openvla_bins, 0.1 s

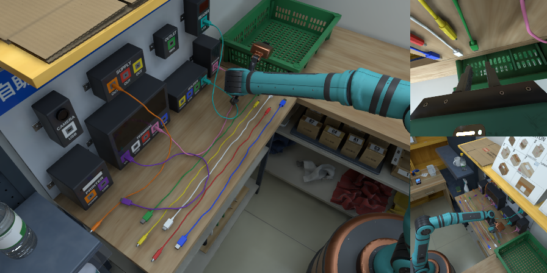R 210 -209 1253, 47 -14 87, -81 -45 36, 30. Camera 906, 0 -63 -78

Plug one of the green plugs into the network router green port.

128 135 135 129 128 128 69
